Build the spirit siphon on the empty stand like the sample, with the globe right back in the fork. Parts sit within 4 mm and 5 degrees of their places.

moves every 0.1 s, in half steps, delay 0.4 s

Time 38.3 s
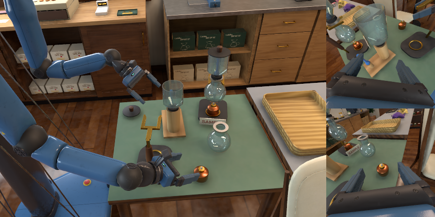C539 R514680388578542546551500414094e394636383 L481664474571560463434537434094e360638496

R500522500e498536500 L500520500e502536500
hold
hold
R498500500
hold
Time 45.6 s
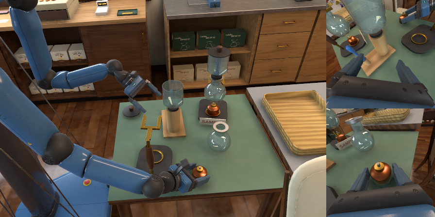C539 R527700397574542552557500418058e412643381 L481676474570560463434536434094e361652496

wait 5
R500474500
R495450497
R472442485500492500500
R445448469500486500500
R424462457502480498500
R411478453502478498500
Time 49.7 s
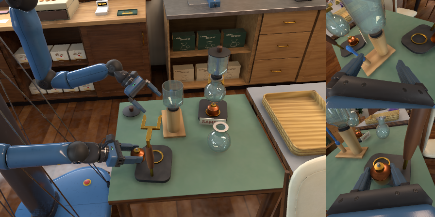C539 R470690414586542530533500406054e344647383 L481676474571560463434537434094e361652496

R515518505
R502518502
R500512500
hold
hold
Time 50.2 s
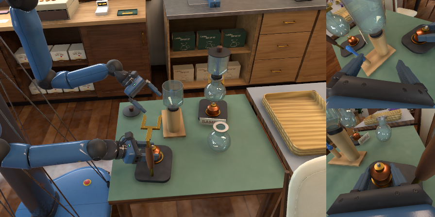C539 R485693419586542530533500406054e358650385 L482676474570560463434536434094e361652496

R500502500500500500522
hold
hold
R500500500
hold
hold
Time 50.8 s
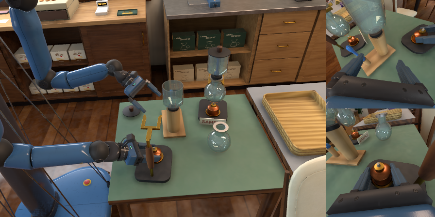C539 R485696419586542530533500406054e359651385 L481676474571560463434537434094e361651496

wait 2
R476488491500500500504
R452474483
R439456482
R439442482502498498500
R449424488503496495500
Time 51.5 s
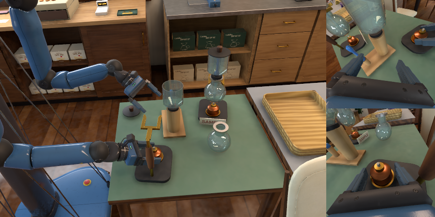C539 R485696419586542530533500406076e359651385 L481676474571560463434537434094e361652496

R460410496503494493500
R471402498501494494500
R478400501501494496500
R490400502502494498500
R504400501500494502500
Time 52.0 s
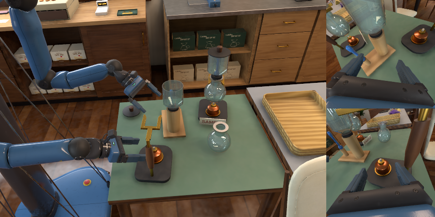C539 R470682415586541532534500406080e342646383 L481676474571560463434537434094e361652496

R531410502497494507500
R556426503494494511500
R578450504493496514500
R593472505493496516500
R597488506491496518500
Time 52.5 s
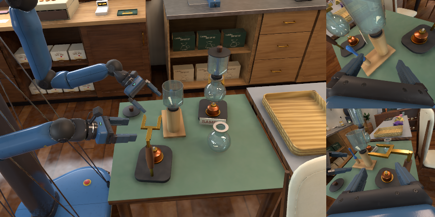C539 R465655414585539537540500408080e337644385 L481676474571560463434537434094e361652496

R597498506491498518500
R596508511493498516500
R595514515493496514500
R593520517492496512500
R593528517494498511500
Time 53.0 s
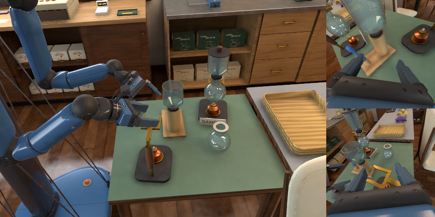C539 R487643416577552537544500410080e372652388 L481676474570560463434537434094e361652496

R591534518494498509500
R590538520495496507500
R588540523495496507500
R582542522495496507500
R567538519497498505500
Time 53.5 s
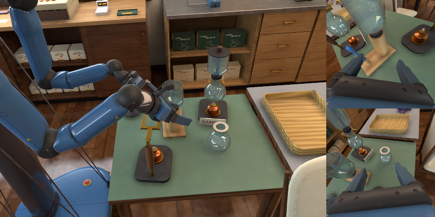C539 R514648420568564536546500411080e403647391 L481676474571560463434537434094e361652496

R550530514498498502500
R526518507
hold
hold
hold
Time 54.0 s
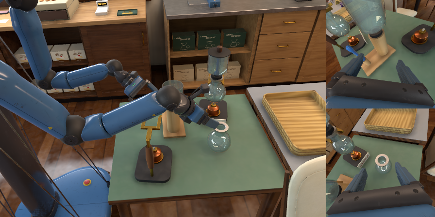C539 R537658425562571535549500413080e424636395 L481676474571560463434536434094e361651496

hold
hold
R518520510
R535540521
R542548524
